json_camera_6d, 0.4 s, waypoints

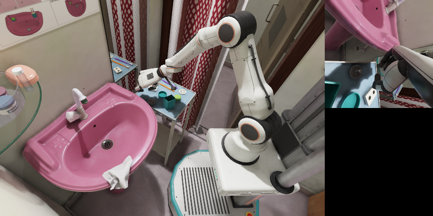R -109 -116 1167, -18 28 94, -96 17 -24, 13, tips 24 42 155, 25 91 156, 9 62 106, -14 57 93, -30 56 84. Base. Camera 1572, 7 -65 -75
{"arm": {"position": [-0.109, -0.116, 1.167], "rotation": [0.227, 0.945, -0.235, -0.957, 0.171, -0.236], "gripper": 0.013, "thumb": [0.024, 0.042, 0.155], "index": [0.025, 0.091, 0.156], "middle": [0.009, 0.062, 0.106], "ring": [-0.014, 0.057, 0.093], "little": [-0.030, 0.056, 0.084]}, "base": [0.000, 0.000, 0.000]}

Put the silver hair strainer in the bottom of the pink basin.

{"arm": {"position": [-0.082, -0.101, 1.152], "rotation": [0.567, 0.818, -0.098, -0.749, 0.462, -0.474], "gripper": 0.013, "thumb": [0.024, 0.042, 0.155], "index": [0.024, 0.090, 0.157], "middle": [0.009, 0.062, 0.106], "ring": [-0.014, 0.057, 0.093], "little": [-0.030, 0.055, 0.084]}, "base": [0.000, 0.000, 0.000]}
